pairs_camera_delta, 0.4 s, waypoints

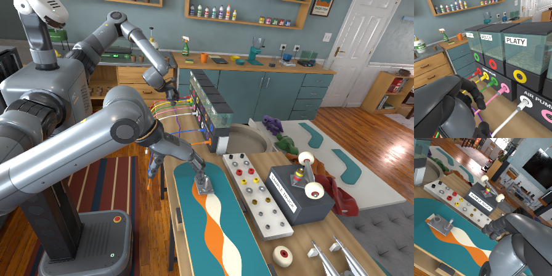R -82 89 555, -12 82 56, 97 -2 24, 96, tips 17 -13 122, 29 106 123, 6 107 125, -18 107 121. L -168 -189 1165, 30 79 54, -7 58 -81, 9, tips 18 -28 107, 26 -65 109, 6 -44 75, -13 -40 67. Base. Camera 1570, 12 -82 -56

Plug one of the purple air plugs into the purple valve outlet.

R: position x=+0 y=+0 z=+0 rotation rx=+0.0 ry=+0.0 rz=+0.1 thumb thumb_x=+0 thumb_y=+0 thumb_z=+0 | L: position x=+13 y=+48 z=-49 rotation rx=+1.0 ry=+15.4 rz=+19.6 grip=+1 thumb thumb_x=+0 thumb_y=+0 thumb_z=+0 index index_x=+0 index_y=-1 index_z=+0 middle middle_x=+0 middle_y=+0 middle_z=-1 ring ring_x=+0 ring_y=+0 ring_z=+0 | base forward=+0 left=+0 turn_left=+0.0
